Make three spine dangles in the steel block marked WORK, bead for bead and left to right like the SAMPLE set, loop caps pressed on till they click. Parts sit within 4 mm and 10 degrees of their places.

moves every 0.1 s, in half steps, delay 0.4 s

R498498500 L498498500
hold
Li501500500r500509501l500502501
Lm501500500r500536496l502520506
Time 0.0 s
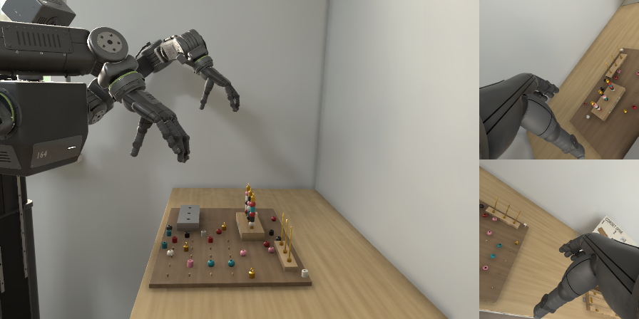C511 R463532420500600500598500479081t513490603i518589604m503590605r489590602l476588586e376492383 L484516524500600500402500521080t513510603i518411604m503410605r489410602l476412586e423477596

Li502500500m502500500r502554473l505545497
Lr502545457l506552473
Lr502521459l504534460
hold
Ll500500487
Lr500500498l501500498
R498494502 L496494502r500500499l501500498
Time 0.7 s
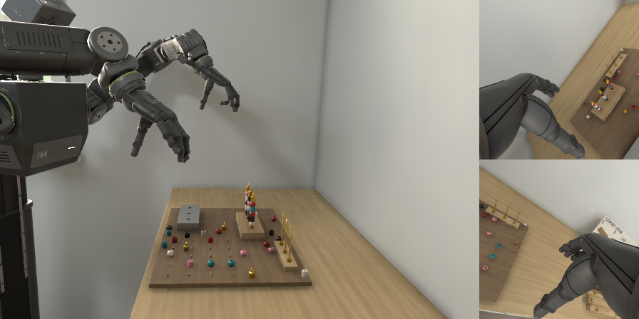C511 R463532420500600500598500479081t513490603i518589604m503590605r489590602l476588586e376492383 L484516524500600500402500521080t513510603i519411604m505410605r491463579l480456583e423477596

R498482502e502482502 L496482502e502484500
R496464502e502464502 L498464502l500499498e502466500
R496446500e502448500 L498446500e502448498
R496432500e502442502 L498434500e501440496
R498432500e502440502 L496432500e501440496
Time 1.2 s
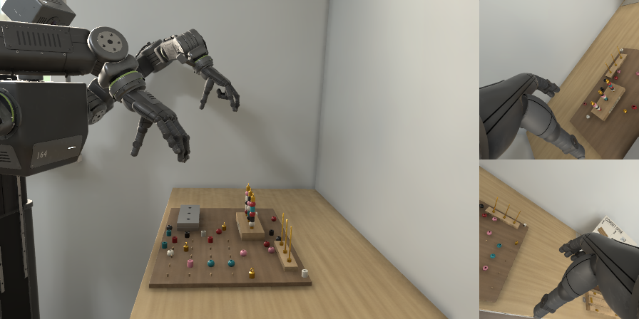C511 R463532420500600500598500479081t513490603i518589604m503590605r489590602l476588586e376492384 L484516524500600500402500521080t513511603i520411604m505410605r491467556l482468552e423477596

R498436500e502442502 L498436500e502442498
R498440502e502442502 L498442502e502444498
R498444502e502444502 L498444502e502446498
R498448502e502448500 L496448502e502448500
R498460500e504452500 L496460500e504452500
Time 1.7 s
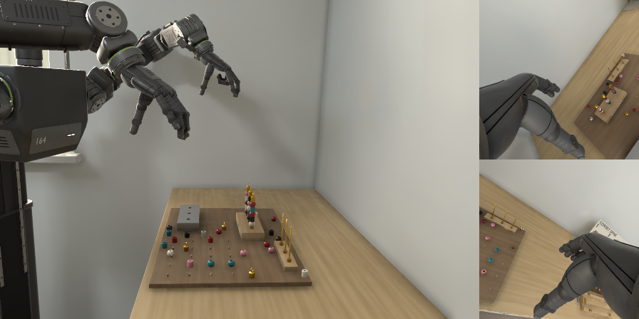C511 R463520420500600500598500479081t513490603i518589604m503590605r489590602l476588586e376483384 L484505524500600500402500521080t513511603i520411604m505410605r491467556l482467550e423468596

hold
hold
hold
hold
hold
